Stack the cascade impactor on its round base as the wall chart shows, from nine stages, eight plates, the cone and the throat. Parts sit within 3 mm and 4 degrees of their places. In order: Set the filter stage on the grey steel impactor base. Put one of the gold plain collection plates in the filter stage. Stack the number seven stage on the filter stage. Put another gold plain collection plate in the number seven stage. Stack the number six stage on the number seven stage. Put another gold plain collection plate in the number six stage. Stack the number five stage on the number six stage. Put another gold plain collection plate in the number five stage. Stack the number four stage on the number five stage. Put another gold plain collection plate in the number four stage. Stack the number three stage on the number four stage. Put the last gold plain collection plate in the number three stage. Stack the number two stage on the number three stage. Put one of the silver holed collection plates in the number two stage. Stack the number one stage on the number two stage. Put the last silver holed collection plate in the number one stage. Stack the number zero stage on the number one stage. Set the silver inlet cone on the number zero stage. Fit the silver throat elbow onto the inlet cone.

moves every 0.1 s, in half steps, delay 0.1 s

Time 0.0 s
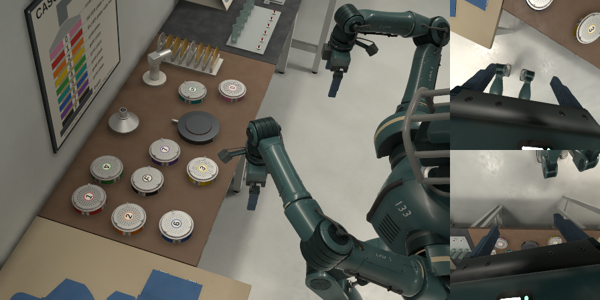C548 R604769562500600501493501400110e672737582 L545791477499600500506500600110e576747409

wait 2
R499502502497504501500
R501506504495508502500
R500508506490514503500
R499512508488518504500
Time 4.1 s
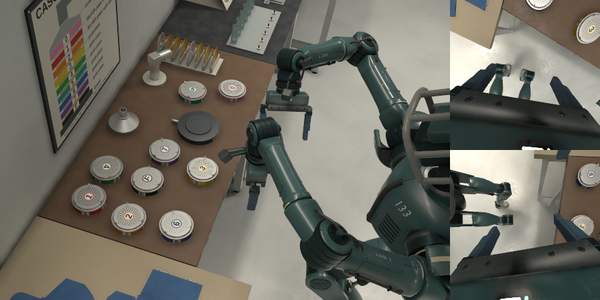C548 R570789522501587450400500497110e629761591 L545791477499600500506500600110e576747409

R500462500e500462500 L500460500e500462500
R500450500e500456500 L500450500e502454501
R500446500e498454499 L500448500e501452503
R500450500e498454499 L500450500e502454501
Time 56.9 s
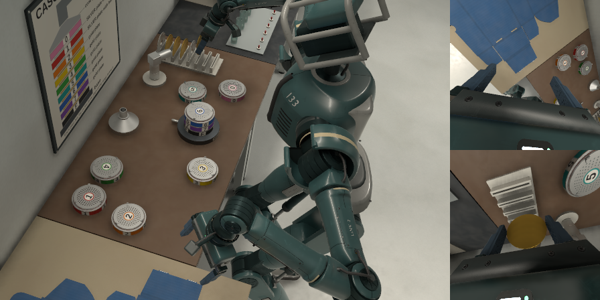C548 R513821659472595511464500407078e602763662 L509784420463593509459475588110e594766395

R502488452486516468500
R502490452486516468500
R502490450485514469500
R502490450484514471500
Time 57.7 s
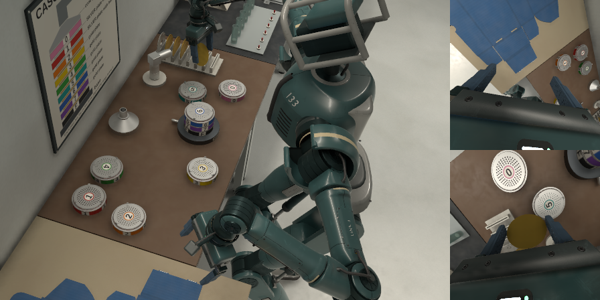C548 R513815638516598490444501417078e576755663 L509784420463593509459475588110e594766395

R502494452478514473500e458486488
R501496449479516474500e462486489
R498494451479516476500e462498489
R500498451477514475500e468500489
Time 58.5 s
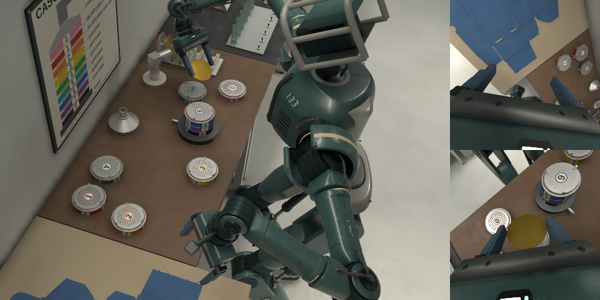C548 R513813616544577453427500432078e560753658 L509784420463592509459475588110e594766395

R500500451474514478500
R500502451473514480500
R500502451473516480500
R499502453473516480500
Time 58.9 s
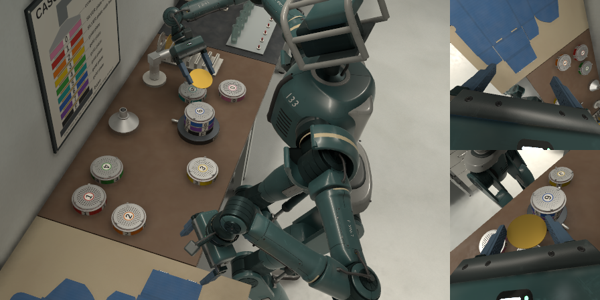C548 R513813606549559435420500440078e555757656 L509784420463593509459475588110e594766395

R499504455478512484500
R500506458482510490500
R501504473
hold
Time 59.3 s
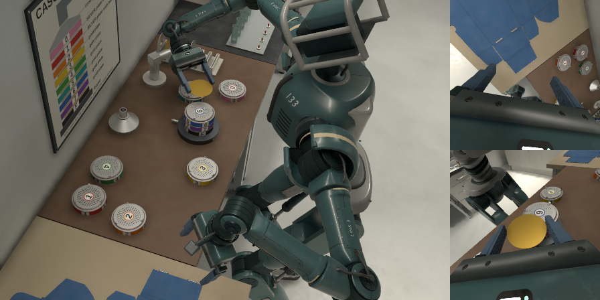C548 R512814596547541422414500448078e553761655 L509784420463593509459475588110e594766395

R500500500500500500500
hold
R499500496
R501502466498500499500e487496494
R501504437
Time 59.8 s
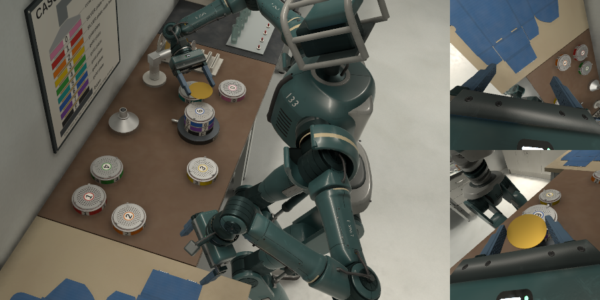C548 R512814594547540421414500449078e552762655 L509784420463593509459475588110e594766395

R500508432498500499500
R501510443
R501514460
R500516477
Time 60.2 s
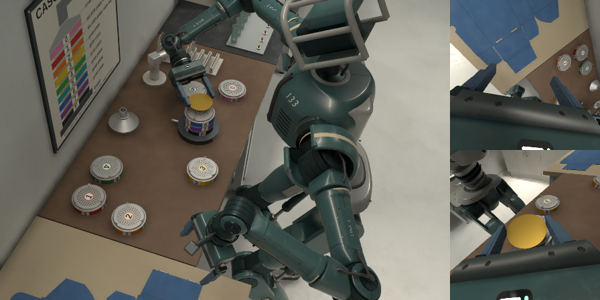C548 R512816581547538421414500449078e548762652 L509784420463593509459475588110e594766395

R499516491
R500516500
R500514500
R500510500
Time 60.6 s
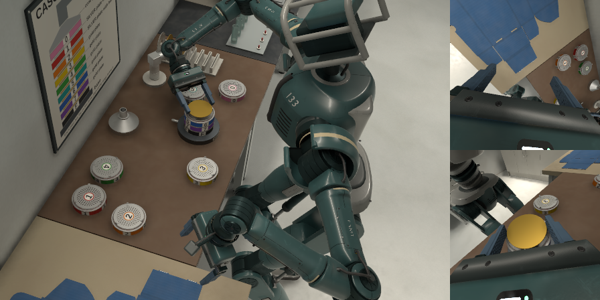C548 R512819578547538420414500449078e546764651 L509784420463593509459475588110e594766395

hold
hold
R500500500501500498516
hold
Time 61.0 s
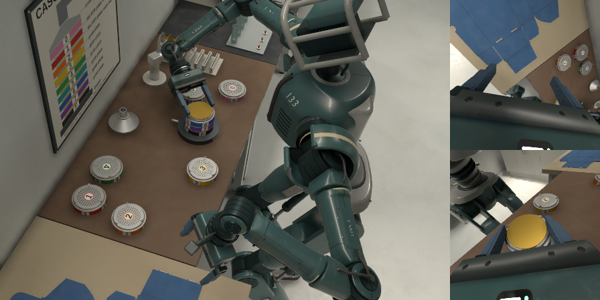C548 R512821578547538421414500449078e546765651 L509784420463593509459475588110e594766395

hold
hold
hold
hold
R500486500
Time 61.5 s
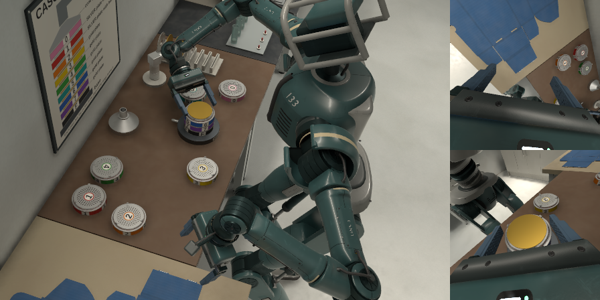C548 R512821578547538421414501449094e546765651 L509784420463593509459475588110e594766395

R499472504499500502516
R495474528508496507500e508476507
R492486552518492510500e511470510 Le500502500
R490500564523492514500e513472511
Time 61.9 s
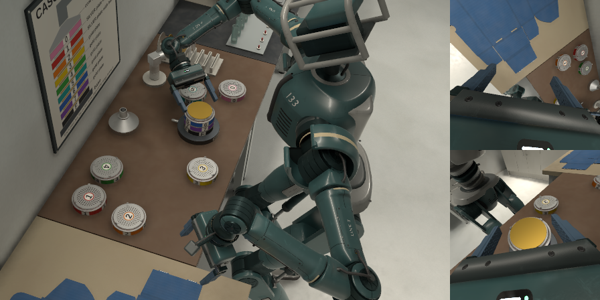C548 R512817581547541422415500448106e547762652 L509784420463593509459475588110e594765395

R492508565526490517500
R490512564527488520500
R492518565527488520500
R490524564527490520500
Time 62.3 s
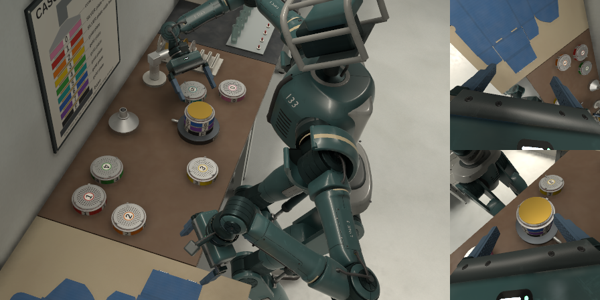C548 R510817594546560435419500442110e550757654 L509784420463593509459475588110e594767395

R491528563526490522500
R492532559526488522500
R491534556526490522500
R493534546521492518500
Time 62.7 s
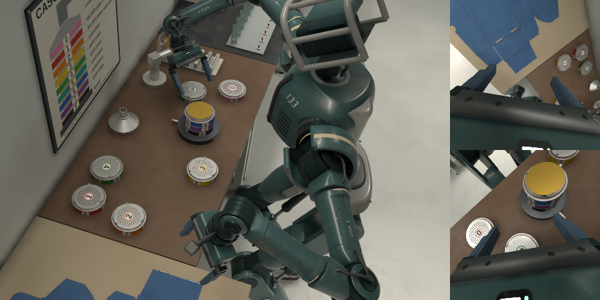C548 R509823608540578452423500436110e554755656 L509784420463593509459475588110e594767395

R496532537514494513500e507498505
R497520520508496507500e504498501
Re502498501
R500500500
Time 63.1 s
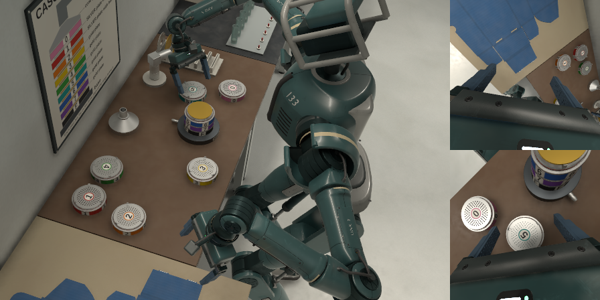C548 R507829616534587463427500432110e556755657 L509784420463593509459475588110e594766395

hold
R499504504
R496518518
R493536532
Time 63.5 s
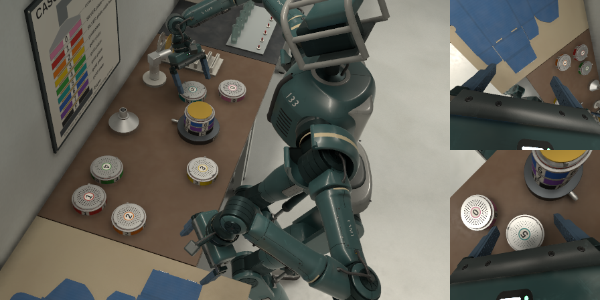C548 R507830617534587464427500432110e556755657 L509784420463593509459475588110e594766395

R495552526
R498556512
R499544502
R500526500
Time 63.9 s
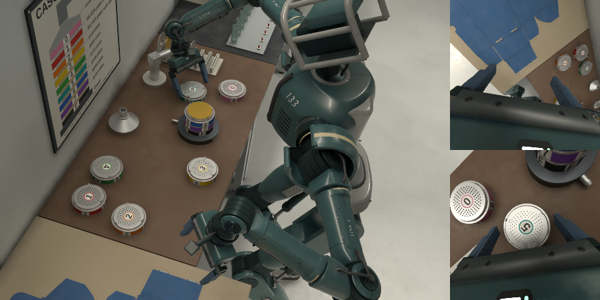C548 R506840621534587463427500432110e553759655 L509784420463593509459475588110e594766395

R500512500500500500500
hold
hold
R500500500500500500478
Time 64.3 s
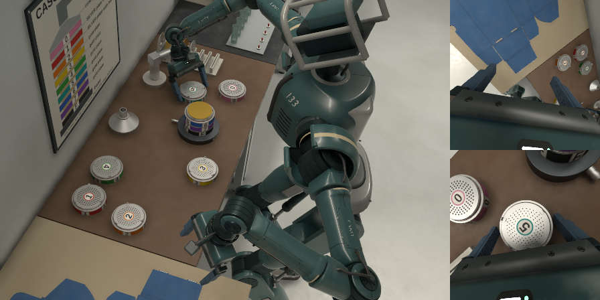C548 R507843621534587463427500432110e552760655 L509784420463593509459475588110e594766395

hold
hold
hold
hold
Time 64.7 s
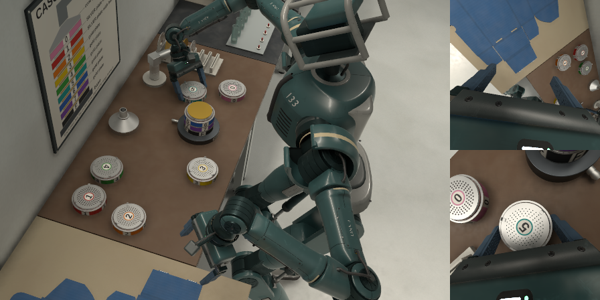C548 R507843621534587463427500432097e552760655 L509784420463593509459475588110e594766395

hold
R500488500e497488501
R501472498
R499444489500502500500
R503422480500504500500
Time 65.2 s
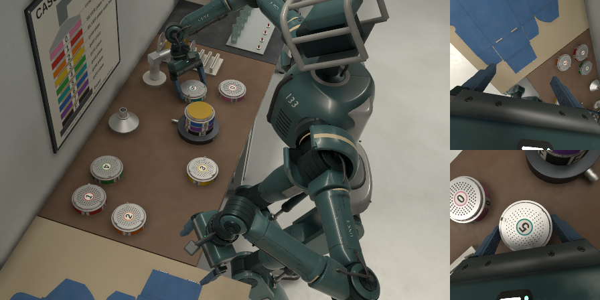C548 R507841621534587464427500432097e553758655 L509784420463593509459475588110e594767395

R505410460500506500500
R509412437501506498500
R511422419501508498500
R514438412500508500500e495478496
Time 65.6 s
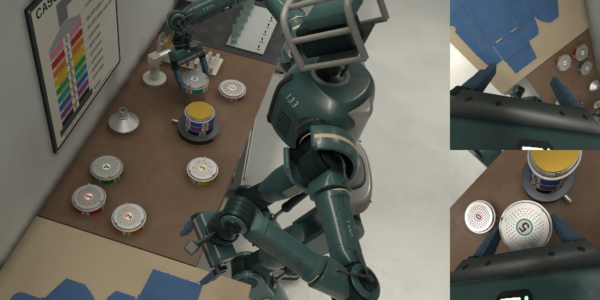C548 R508823613533587463424501435097e557753657 L509784420463593509459475588110e594767395

R514462418500506500500e484478490
R511482432498504499500
R505494460
hold
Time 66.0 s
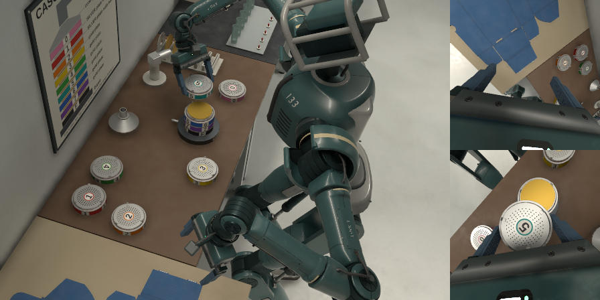C548 R510814595531587462421501439097e554749655 L509784420463593509459475588110e594766395

hold
R500500500
R500500494
R504502470
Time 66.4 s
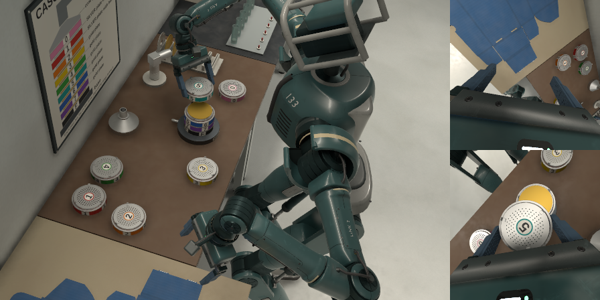C548 R510814594531587461421501439097e554749655 L509784420463593509459475588110e594766395

R508504446
R509506437
R508510448
R505516466
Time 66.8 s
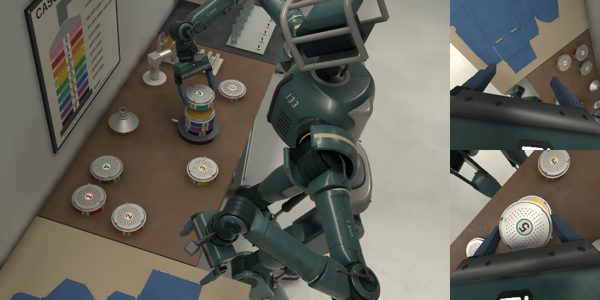C548 R511815584531587461421501439097e549749653 L509784420463593509459475588110e594766395

R505518480
R501520492
R499522497
R500520500
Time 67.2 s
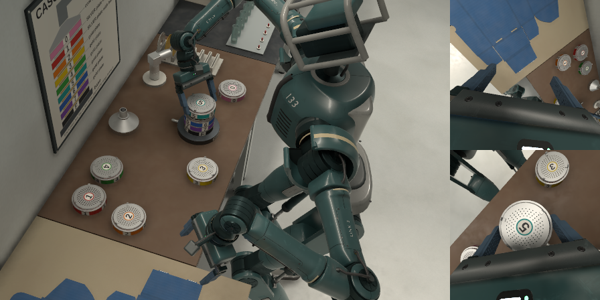C548 R512819579531587461421501439097e546750651 L509784420463593509459475588110e594766395

R500514500
hold
R499502502
hold
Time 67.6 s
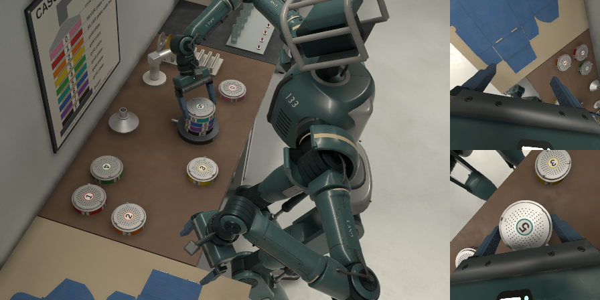C548 R512822579531587461421501439097e545752650 L509784420463593509459475588110e594766395

hold
R500502500500500500513
hold
hold
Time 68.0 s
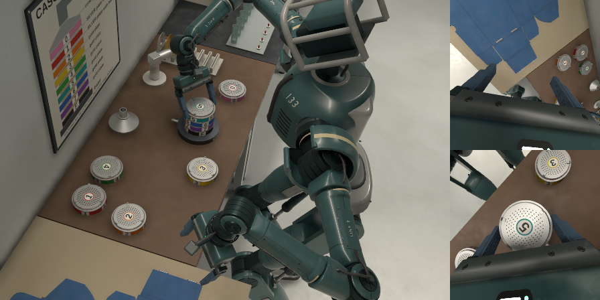C548 R512823579531587461421500439102e546752651 L509784420463593509459475588110e594766395

hold
hold
hold
R500470500e504484501
R500444506502500501484e509476503
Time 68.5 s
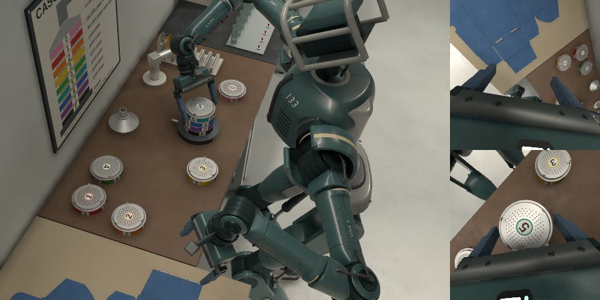C548 R512823579531587461421500439110e545752651 L509784420463593509459475588110e594766395

R495448540507496505500e525476513
R489470575511490510500
R483484592518484517500
R485492592521480520500
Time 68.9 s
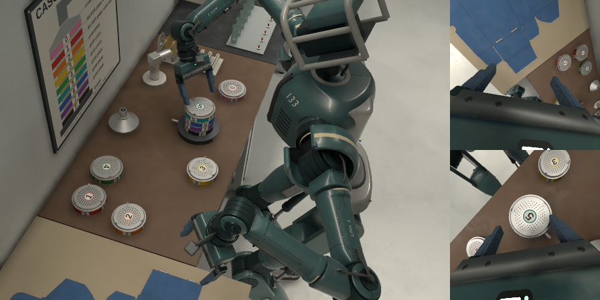C548 R511813587528590466423500436094e551747653 L509784420463593509459475588110e594766395

R485498592523480520500
R485502592522480522500
R483502592521480524500
R483504592521480524500e549506519
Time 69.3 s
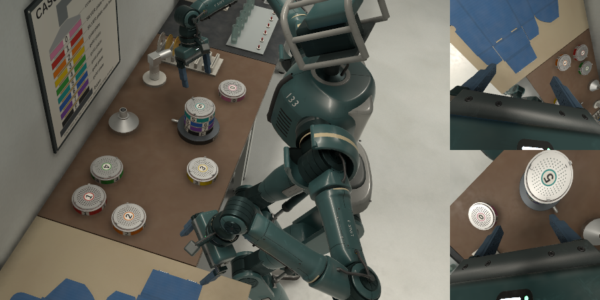C548 R508812607518597484433500426094e559748658 L509784420463593509459475588110e594766395

R485506592519482524500e551508518
R485506592519482525500
R483506592516480527500
R483508592516480527500
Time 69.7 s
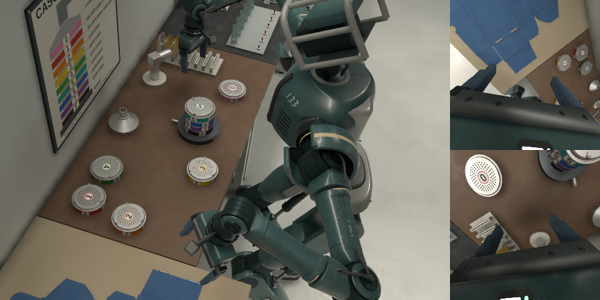C548 R505813627501600499444500417094e571750661 L509784420463592509459475588110e594766395

R483510593516480527500
R483512592516482529500
R483514592514482528500
R484514590512482527500
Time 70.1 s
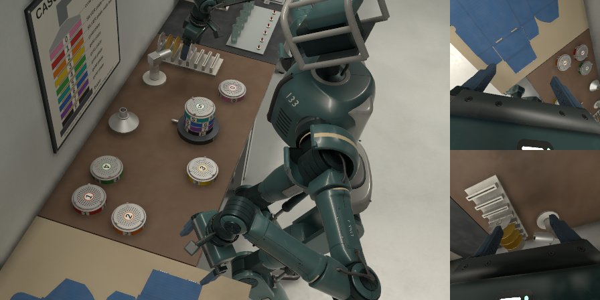C548 R501815647480598509457500410094e584756664 L509784420463593509459475588110e594766395

R485514580509486522500
R489512564506490515500
R492506535504494508500
R498502512
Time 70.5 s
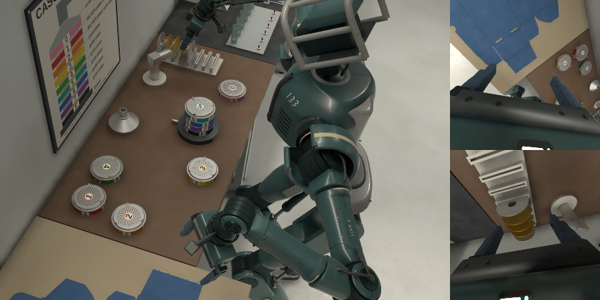C548 R499818664464593512468500405094e593760664 L509784420463593509459475588110e594766395

R500500500
hold
hold
hold
R499520510
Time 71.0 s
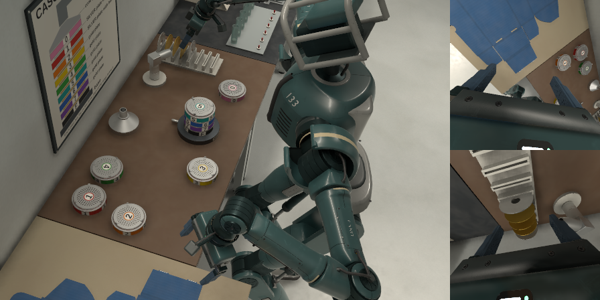C548 R498819666463592513468501405094e593760664 L509784420463593509459475588110e594766395

R497542520
R498564518498500499500
R499572508498500499496
R499554502
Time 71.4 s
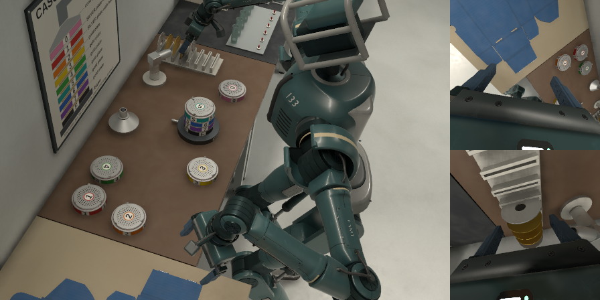C548 R498829669463592512468500405093e591760664 L509784420463593509459475588110e594766395

R500530500
hold
hold
R500500500
